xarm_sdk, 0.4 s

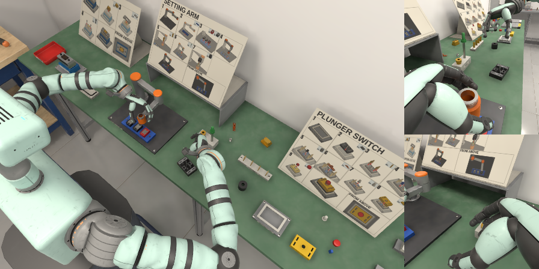R 460 -132 145, -17 67 -72, 97 25 0, 35, tips 13 7 105, 12 72 106, 5 36 62. L 433 105 117, -50 -48 -72, -69 72 0, 46, tips 13 -10 104, 20 -68 105, 6 -69 105. Base. Camera 66 -523 1089, 41 34 -85, 63 -77 0
right.set_servo_cartesian([460.2, -131.7, 145.3, 179.6, -43.8, 104.9])
right.set_gripper_position(370)
right.move_thumb(12.7, 6.5, 104.5)
right.move_index(12.3, 71.9, 105.6)
right.move_middle(5.3, 36.5, 62.0)
left.set_servo_cartesian([432.8, 105.3, 117.3, -179.9, -43.8, -136.2])
left.set_gripper_position(482)
left.move_thumb(12.8, -10.0, 104.4)
left.move_index(20.1, -67.9, 105.4)
left.move_middle(5.5, -68.7, 105.5)
base.move(0.0, 0.0, 0.0)

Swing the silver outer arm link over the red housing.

right.set_servo_cartesian([460.4, -131.7, 145.2, 179.6, -43.8, 104.9])
right.set_gripper_position(369)
right.move_thumb(12.6, 6.4, 104.5)
right.move_index(12.7, 72.8, 105.6)
right.move_middle(5.3, 36.3, 61.3)
left.set_servo_cartesian([440.3, 109.1, 117.2, -179.9, -43.8, -136.3])
left.set_gripper_position(486)
left.move_thumb(13.0, -9.9, 104.4)
left.move_index(20.1, -68.2, 105.4)
left.move_middle(5.3, -69.2, 105.4)
base.move(0.0, -0.1, 0.0)
